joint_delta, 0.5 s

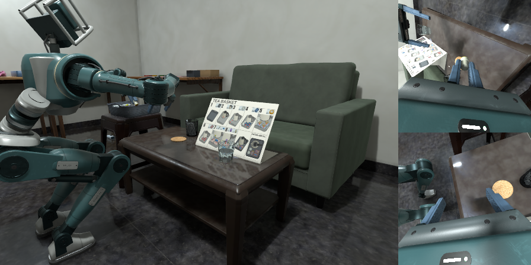R joints 69 64 -69 110 -67 66 -49, 431 -169 620, 3 66 -75, 100 -5 0, 95. L joints 79 50 -74 113 103 -63 64, 429 66 649, 5 -64 -77, -7 76 -64, 18. Torso joints 22. Base. Camera -271 -1166 817, 69 67 -26, 70 -72 -1

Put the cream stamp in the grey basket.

R538547460363429627404501 L623501441336450313598498 T501 B500500500
